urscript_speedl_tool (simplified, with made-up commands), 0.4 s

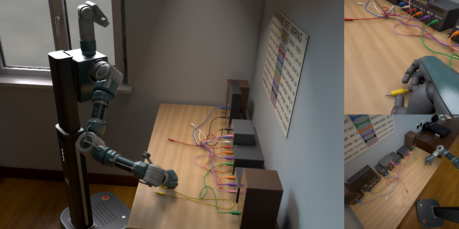R -19 953 1161, -26 87 43, 85 -1 53, 12, tips 17 28 106, 17 67 108, 6 43 74, -10 41 66, -22 39 60. Base. Camera 1767, 1 46 89, 100 -2 0

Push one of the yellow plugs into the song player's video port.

speedl(in_tool([-0.001, 0.002, 0.005, 0.00, 0.00, 0.00]), a=5)
rq_move(221)
set_thumb([0.000, 0.000, 0.000])
set_index([0.000, 0.000, 0.000])
set_middle([0.000, 0.000, 0.000])
set_ring([0.000, 0.000, 0.000])
set_little([0.000, 0.000, 0.000])
set_base([0.000, 0.000, 0.000])
